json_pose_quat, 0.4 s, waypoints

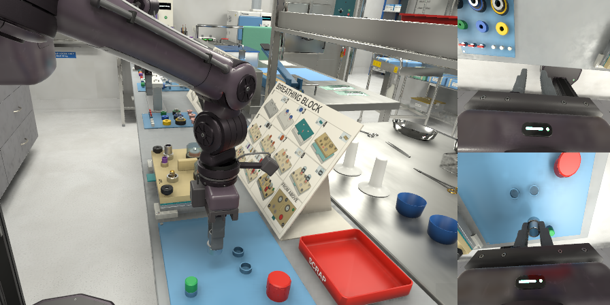R 431 -361 935, 0 0 -100, -5 -100 0, 21. L 367 387 1022, 0 0 -100, 0 -100 0, 27. Base. Camera 297 -837 1321, 27 87 -40, 96 -28 6
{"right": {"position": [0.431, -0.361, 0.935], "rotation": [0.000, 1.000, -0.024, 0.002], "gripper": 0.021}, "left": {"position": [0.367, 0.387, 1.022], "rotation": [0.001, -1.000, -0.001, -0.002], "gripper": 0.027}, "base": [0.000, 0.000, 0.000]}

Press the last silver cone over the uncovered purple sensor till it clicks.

{"right": {"position": [0.414, -0.224, 0.957], "rotation": [0.002, 0.990, 0.144, 0.000], "gripper": 0.000}, "left": {"position": [0.368, 0.388, 1.021], "rotation": [0.000, -1.000, -0.001, -0.002]}}
